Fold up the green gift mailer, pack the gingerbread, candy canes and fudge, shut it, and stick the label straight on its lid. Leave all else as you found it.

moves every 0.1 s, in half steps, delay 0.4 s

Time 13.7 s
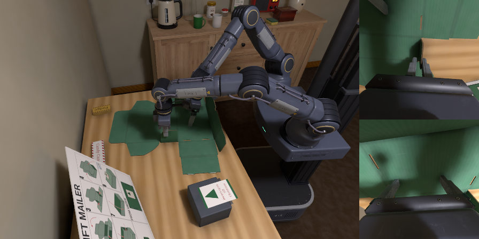C543 R511691457479598499503500400110e571583495 L484678417500600500503500400014e559603401

hold
L502498501500500500497
hold
L502498501500500500497
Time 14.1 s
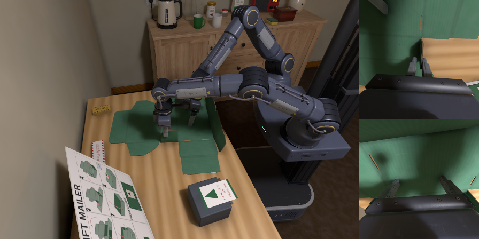C543 R511691457479598499503500400110e571583495 L484678417500600500503500400014e559604401

hold
R502520501
L502498501
L503496499500498500500
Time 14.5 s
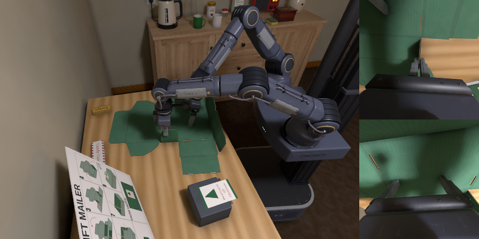C543 R511691457479598499503500400110e571583495 L484678417500600500503500400003e559604401

L506492497500496500508
L513486498
L522480499
L530476501
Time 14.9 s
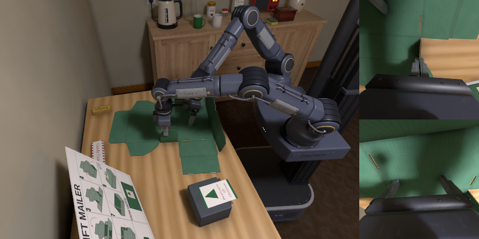C543 R511691457479598499503500400110e571583495 L484678417500600500504500400002e559604401

L534478501
L541480501
L547482502501500498500
L554488504500500500500
